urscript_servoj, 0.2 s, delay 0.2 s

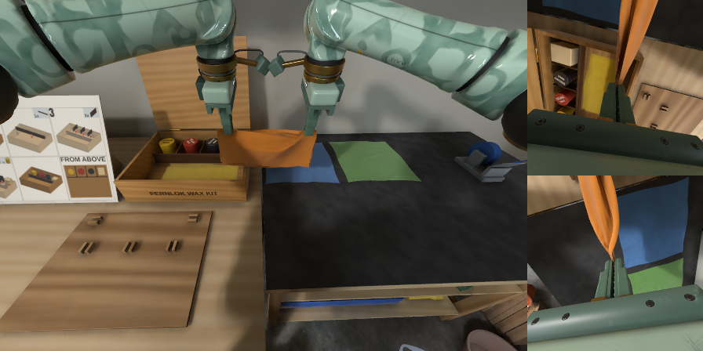R joints 120 20 -85 75 135 -121 7, 616 -107 225, 17 -1 -99, 99 0 17, 2. L joints 128 16 -97 71 138 -111 1, 620 85 226, 17 2 -99, -99 0 -17, 2. Torso joints 199. Base. Head 0 42. Camera 214 0 438, 74 0 -67, 0 -100 0
servoj([2.1016, 0.3538, -1.4897, 1.3120, 2.3530, -2.1203, 0.1208]) # right
rq_move(250) # right
servoj([2.2256, 0.2792, -1.6968, 1.2438, 2.4167, -1.9432, 0.0149]) # left
rq_move(250) # left
set_torso([0.199])
set_base([0.000, 0.000, 0.0000])
set_head([0.0017, 0.7317])

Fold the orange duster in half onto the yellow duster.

servoj([2.1014, 0.3537, -1.4896, 1.3124, 2.3519, -2.1198, 0.1208]) # right
rq_move(255) # right
servoj([2.2256, 0.2798, -1.6968, 1.2448, 2.4154, -1.9425, 0.0149]) # left
rq_move(255) # left
set_base([0.000, 0.110, -0.0017])
